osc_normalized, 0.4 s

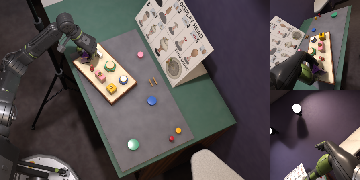R 402 -117 411, 19 98 -3, 95 -18 28, 96, tips 15 -12 123, 21 106 124, 4 106 125, -13 107 122, -28 104 102. L 253 609 109, -17 1 -98, -97 16 17, 19, tips 15 -27 124, 24 -63 125, 6 -59 126, -10 -43 56, -22 -42 51. Base. Camera 511 -65 1486, -1 36 -93, 99 12 3

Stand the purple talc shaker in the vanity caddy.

[0.000, 0.000, 0.000, 0.000, 0.000, 0.000, -1.00, 0.000, 0.000, 0.000, 0.000, 0.000, 0.000, 0.000, 0.000, 0.000, 0.000, 0.000, 0.000, 0.000, 0.000, 0.000, 0.000, 0.007, -0.074, 0.041, -0.008, -0.024, 0.92, 0.000, 0.000, 0.000, 0.000, 0.000, 0.000, 0.000, 0.000, 0.000, 0.000, 0.000, 0.000, 0.000, 0.000, 0.000, 0.000, 0.000, 0.000]
